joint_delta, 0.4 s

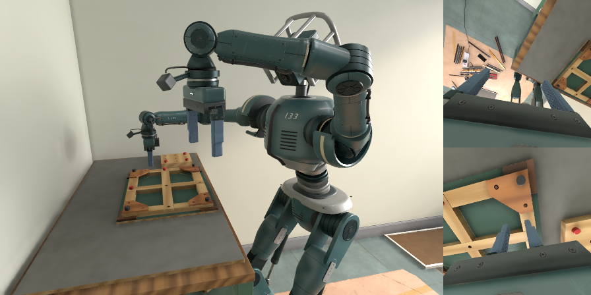R joints 69 72 -64 81 -97 94 22, 459 -501 93, 1 0 -100, -26 -97 0, 32. L joints 137 29 -124 68 -50 99 -151, 511 234 366, 0 0 -100, 0 -100 0, 110. Torso joints 380. Base. Camera 752 777 529, -44 -85 -28, -88 47 -1

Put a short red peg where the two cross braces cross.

R445633501505554446385500 B500500500
